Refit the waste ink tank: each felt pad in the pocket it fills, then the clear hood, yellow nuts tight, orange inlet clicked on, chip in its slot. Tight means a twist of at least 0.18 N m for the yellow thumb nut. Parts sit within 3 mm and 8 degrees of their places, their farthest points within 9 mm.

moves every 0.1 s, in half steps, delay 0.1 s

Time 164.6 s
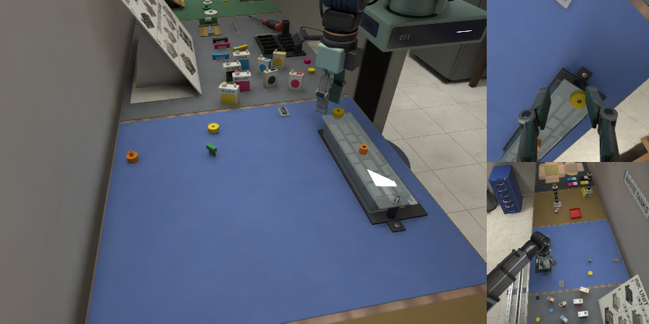C541 R546596409500600500564500577044e560542429

R351498506500376500500
R351500506500370500500
R351500506500368500500
R351500506501366502500
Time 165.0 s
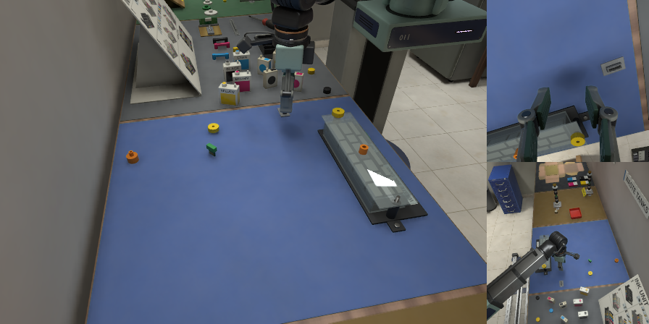C541 R522595410501600500507500600044e539541428

R352500508500366503500
R355502508500370503500
R369514506500380500500
R389526505500394500500
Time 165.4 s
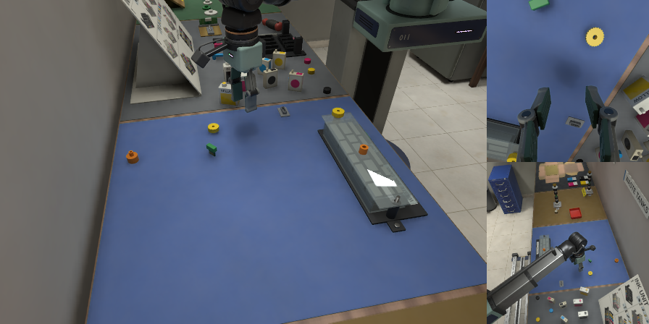C541 R499595411500600500439500579044e517541427

R424534504500416500500
R454536502500440500500
R480526501500464503500
hold
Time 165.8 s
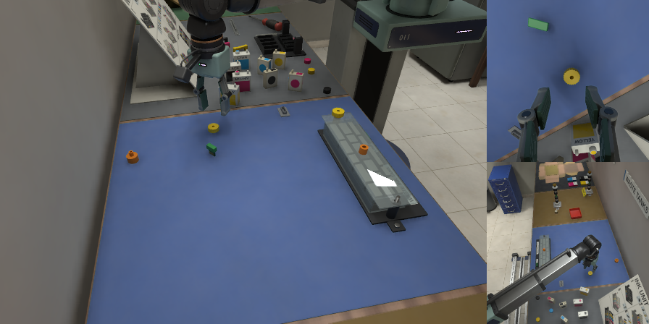C541 R484600412501600500408501539044e503545427

hold
R500502500500498500500
hold
hold
